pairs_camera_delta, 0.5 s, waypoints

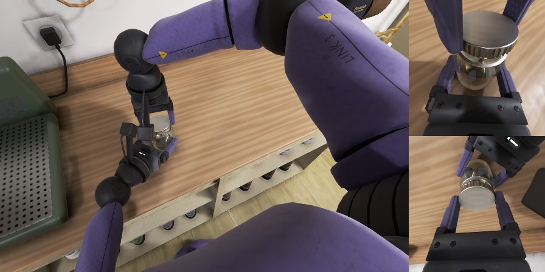R -107 -33 457, 0 55 84, -97 20 -13, 52. L -108 6 511, 38 -59 71, 92 33 -22, 59. Camera 461, 0 -54 -84

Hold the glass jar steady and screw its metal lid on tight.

R: position x=+0 y=+3 z=+3 rotation rx=+0.1 ry=+0.3 rz=+0.3 grip=-10 | L: position x=-1 y=+0 z=+0 rotation rx=+0.3 ry=-0.1 rz=+0.0 grip=-10
